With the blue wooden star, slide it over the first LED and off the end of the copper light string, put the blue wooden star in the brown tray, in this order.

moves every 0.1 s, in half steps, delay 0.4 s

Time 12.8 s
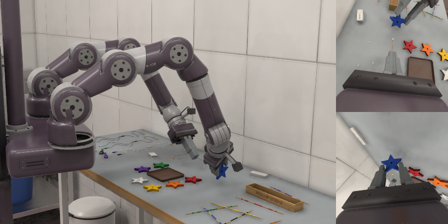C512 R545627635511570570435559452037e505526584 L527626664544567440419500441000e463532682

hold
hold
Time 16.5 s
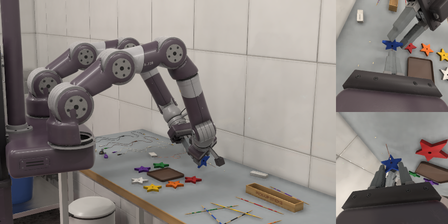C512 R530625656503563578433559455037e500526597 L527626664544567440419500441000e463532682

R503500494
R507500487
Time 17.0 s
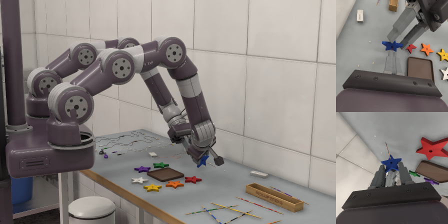C512 R530625656503563578433559455037e501527596 L527626664544567440419500441000e463532682

R524506467
R524504467
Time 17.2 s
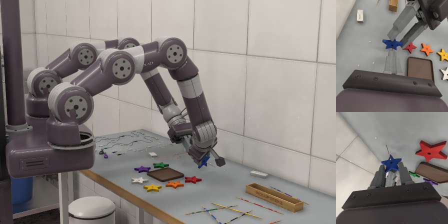C512 R533625653503563578433559455037e502527595 L527626664544567440419500441000e463532682

R525502469
R524504470499500499500
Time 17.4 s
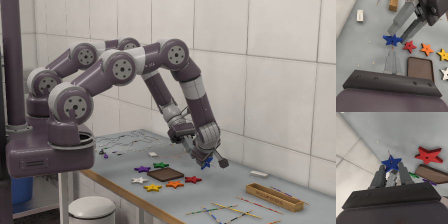C512 R535626651502563578433559455037e503528592 L527626664544567440419500441000e463532682

R522504469
R521504470
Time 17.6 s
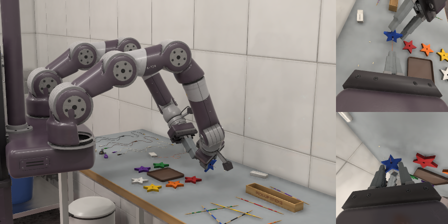C512 R537626647502563578433559455037e505529590 L528626664544567440419500441000e463532682

R518504476
R513500484
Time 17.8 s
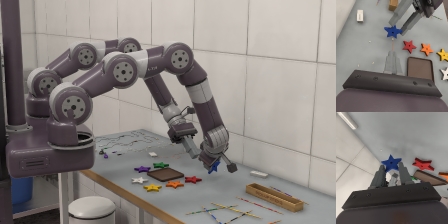C512 R540627644502563578433559455037e506530587 L527626664544567440419500441000e463532682

R506498491
R501498496
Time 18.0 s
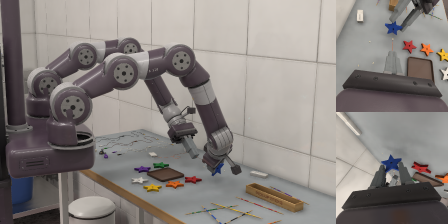C512 R543628640502563578433559454037e507531585 L527626664544567440419500441000e463532682

hold
hold
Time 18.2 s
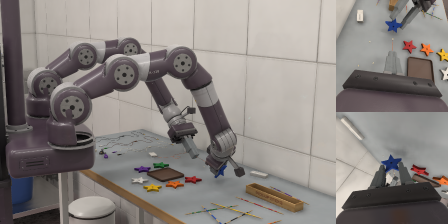C512 R545628638503563578433559455037e508532584 L528626664544567440419500441000e463532682

R497498500500498497500 L500510497
R497498500500496494500 L500524494
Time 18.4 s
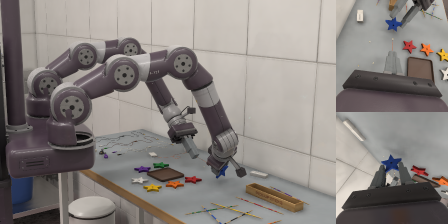C512 R545628638503563578433559455037e508532583 L528626664544567440419500441000e463532682

R496496499499492493500 L501538493
R496492499498490487500 L503544494
R493490501497486480500 L501536496
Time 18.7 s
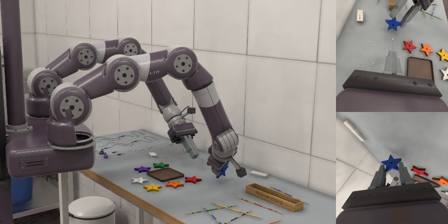C512 R545628638503563578433559454037e508532583 L528626664544567440419500441000e464533682

R489490503496482476500 L500520497500500500520
R484490502494478475500 L499508499
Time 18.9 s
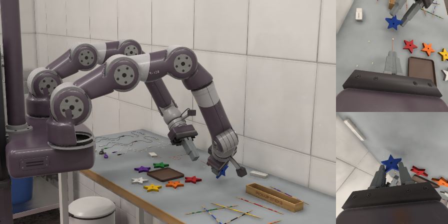C512 R545628638503563577436560453037e508532583 L528630664544567440419500441000e465536682

R482488502496476473500 L499498499
R477490503494476472500 L497486500
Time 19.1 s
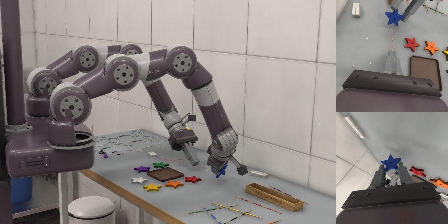C512 R545627638503564577441564450037e507531584 L528635663544567440419500441000e466540682

R475490506494478472500 L497470500501500499519
R472490506496478470500 L496448504
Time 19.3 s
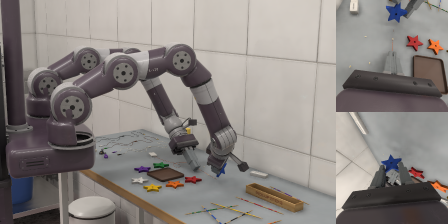C512 R543626638503565576452568444037e506529584 L529637663543567440419499441020e467541682

R469492506496476470500 L492428506500500500525
R466494506494476472500 L489418511
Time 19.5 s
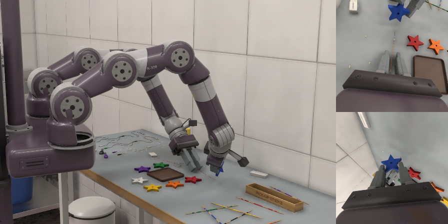C512 R542625638503566575465571439037e505527585 L529637663544567440419500441020e466540682

R465494507496478473500 L485416519499500501526
R463494509496476473500 L479418524
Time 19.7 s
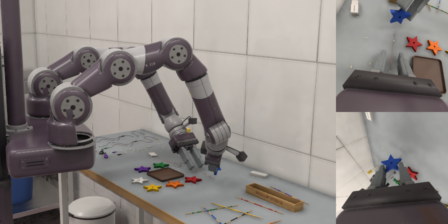C512 R539624639504567574479573435037e503524586 L528633663544567440419500441039e465536681

R462496507496476470500 L476424530500500500504
R462496507496478470500 L475434531
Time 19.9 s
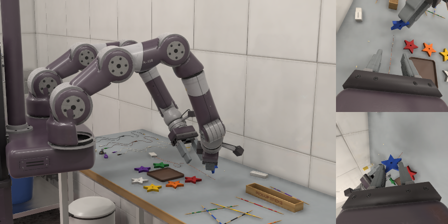C512 R535624640505568573493573432037e501522587 L528624664544567440419500441064e462528681

R462496507494478472500e485486516 L475444531e484480504
R460498509494476472500 L482460524
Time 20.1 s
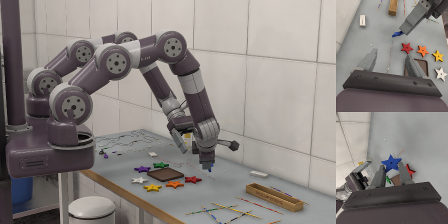C512 R532623641506569572507572431037e499521588 L526615666544567440420500440090e458521682

R460502509496476470500 L487478516
R460502509496476470500 L492490506
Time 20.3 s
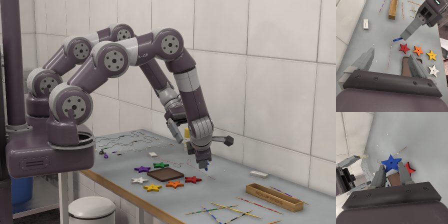C512 R528623642508569572522569431037e497519589 L523607670545567441420501440094e455516683

R460502509496476470500 Le510492510
R462502507494476472500
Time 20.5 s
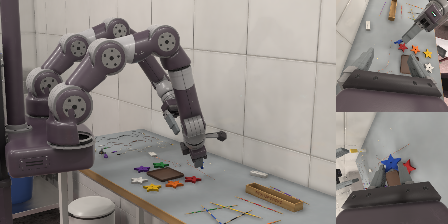C512 R523623642509570571535564432037e495517591 L521602673545567441420501440094e452514683

R462504507496476473500 Le513494510
R462508507497476472500
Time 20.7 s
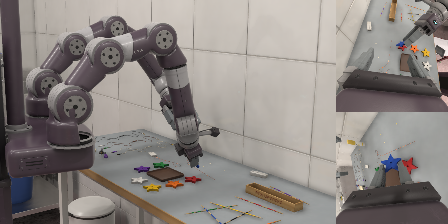C512 R519623644511570570548558435037e492517593 L520600675545567441420500440094e451513684

R463508506496476470500
R466508506496478470500 Le511494508
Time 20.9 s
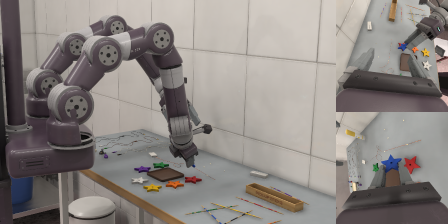C512 R515624645512570570561551439037e490516594 L520600675544567440420500440094e451513684

R469510506494478472500 Le511494508
R472512506494476472500 Le511494508
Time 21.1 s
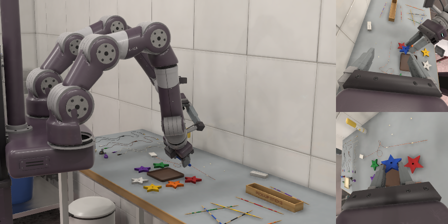C512 R511624646513570570571543444037e488517596 L520600675544567440420500440094e451513684

R473514504496476470500 Le511494508
R476514504496476470500 Le511494508
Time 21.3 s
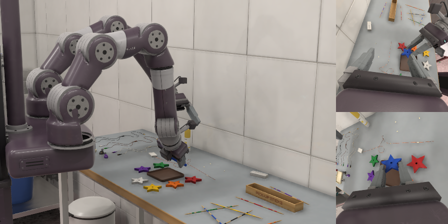C512 R507625646515570570580533450037e485518598 L520600675544567440420500441094e451513684

R479516504496478473500
R480526503497486483500
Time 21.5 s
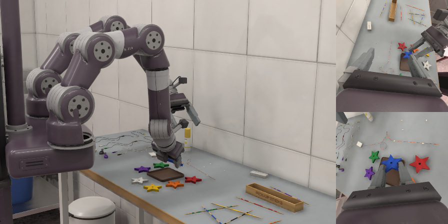C512 R504627647517570570587522457037e484519599 L520600675544567440420500441094e451513684

R482534502e489536509 Le511494508
R489526500500500497500e489530500 Le511494508
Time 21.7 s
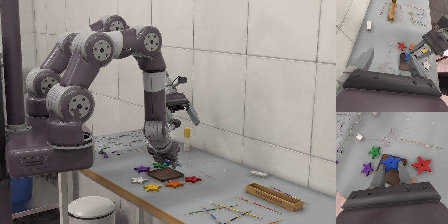C512 R501629648518569570593511465037e482521601 L520600675544567440420500441094e451513684

R494512500e493514499 Le511494508
R499502499500500500500
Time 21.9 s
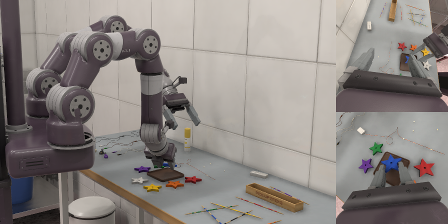C512 R499631649519568570596502472037e482524603 L520600675544567440420500441094e451513684

Le511494508
R499498499 Le511494508
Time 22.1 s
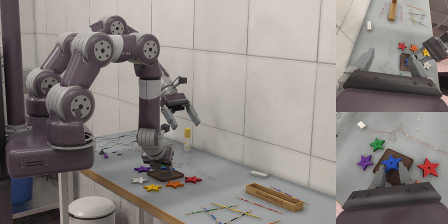C512 R497635649519568570596500473037e480527603 L520600675544567440420500440094e451513684

Le511494508
hold
